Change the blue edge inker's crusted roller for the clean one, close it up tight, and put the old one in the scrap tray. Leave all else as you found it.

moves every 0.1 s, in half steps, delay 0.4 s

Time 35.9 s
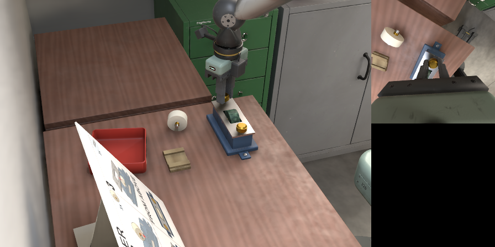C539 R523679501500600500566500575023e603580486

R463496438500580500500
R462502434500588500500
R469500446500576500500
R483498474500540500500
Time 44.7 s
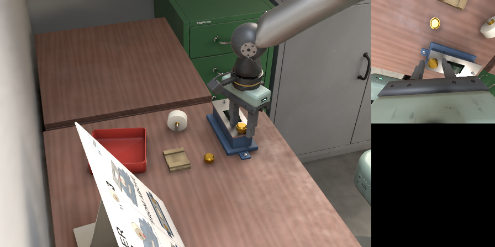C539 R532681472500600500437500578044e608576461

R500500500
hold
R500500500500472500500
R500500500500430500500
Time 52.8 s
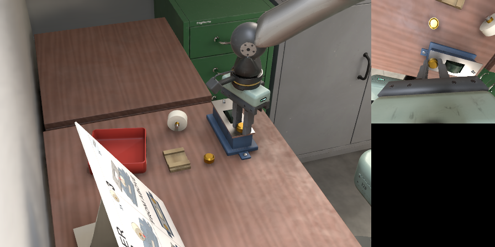C539 R532681472500600500432500573023e608576460

R501500498500398500500
R503500499500398500500
R503500499500398500500
R503500499500398500500
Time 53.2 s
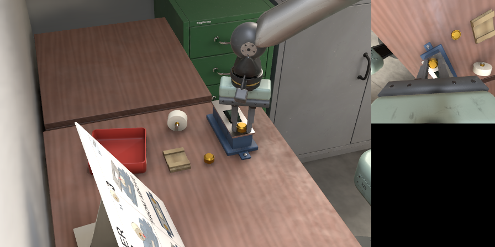C539 R532681472500600500401500514023e609576461

R503500499500396500500
R503500499500396500500
R502500501500398500500
R502500501500398500500
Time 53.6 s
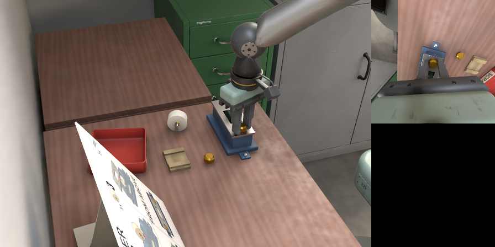C539 R531681472500600500426500432023e609576463

R502500501500398500500
R502500501500398500500
R502500501500398500500
R502500501500398500500
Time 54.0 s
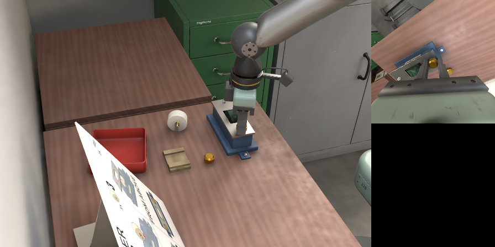C539 R531681472500600500496500400023e609576464

R502500501500398500500
R502500501500398500500
R502500501500398500500
R501500503500398500500
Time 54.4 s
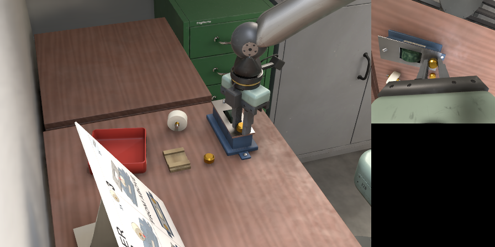C539 R531681472500600500568500427023e609576465

R501500503500398500500
R501500503500398500500
R501500503500398500500
R501500503500398500500e502500513
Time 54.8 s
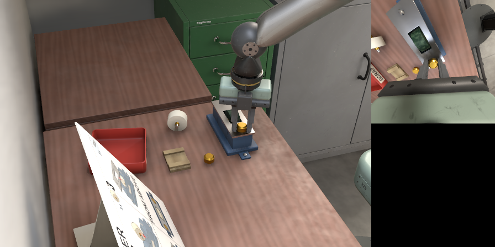C539 R532681472500600500600500496023e609576467

R499500502502408501500
R499500502500446500500
hold
R499500502500498500500
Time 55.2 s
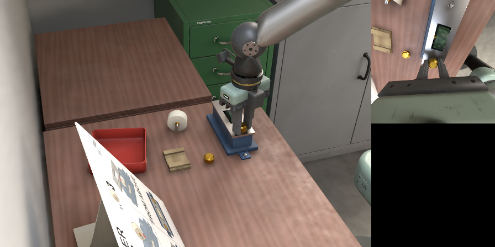C539 R532681472500600500573500568023e609576468

hold
R499500502500500500512
hold
R500500500
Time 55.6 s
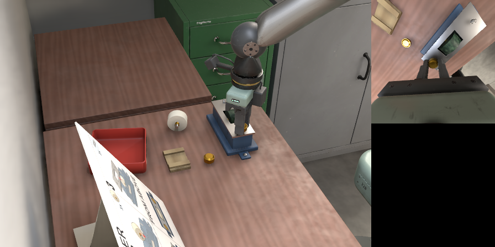C539 R532681472500600500546500589023e609576470

hold
R500500500500510500500
R500500500500548500500
R500500500500586500500
R501500498500600500500
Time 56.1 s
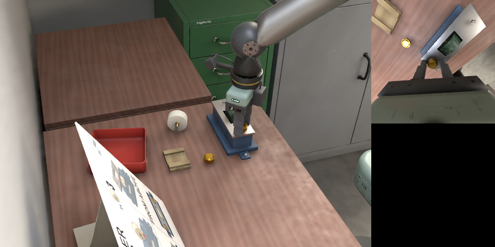C539 R532681472500600500546500589035e609576470

R500500500500602500500
R500500500500602500500
R500500500500602500500
R500500500500602500500
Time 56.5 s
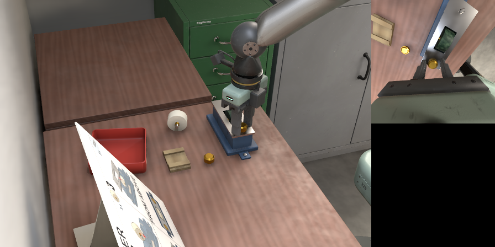C539 R532681472500600500574500567035e609576469

R500500500501602498500
R500500500501602498500
R500500500500602500500
R500500500500602500500
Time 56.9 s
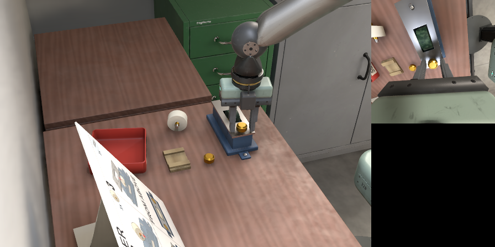C539 R532681472500600500600500496035e610576468

R500500500500602500500
R500500500500602500500
R500500500500602500500
R500500500500602500500
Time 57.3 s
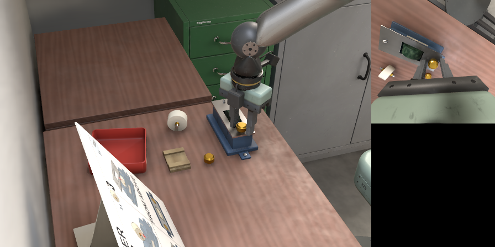C539 R532681472500600500568500426035e609576466

R500500500500602500500
R500500500500602500500
R500502500500602500500
R500500500500602500500
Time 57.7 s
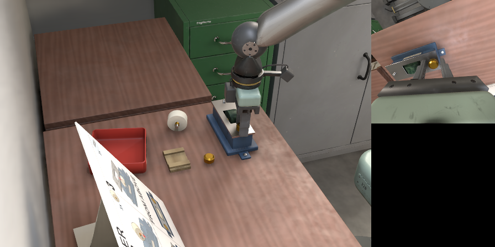C539 R532681472500600500496500400035e609576465

R500500500500602500500
R500500500500602500500
R500500500500602500500
R500500500500602500500
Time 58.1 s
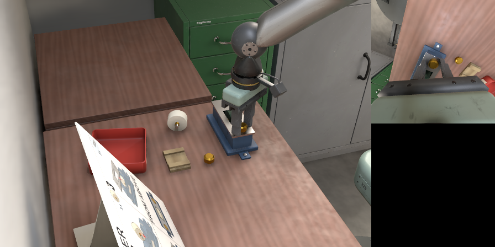C539 R532681472500600500426500432035e609576464

R500500500500602500500
R500500500500602500500
R500500500500602500500
R500500500500602500500
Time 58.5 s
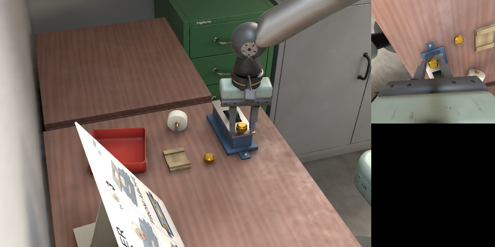C539 R532681472500600500400500505035e609576462

R500500500500592500500
R500500500500554500500
hold
hold
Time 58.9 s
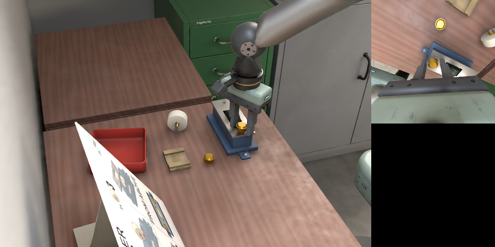C539 R532681472500600500433500574035e609576461

R500500500500500500465
hold
hold
hold
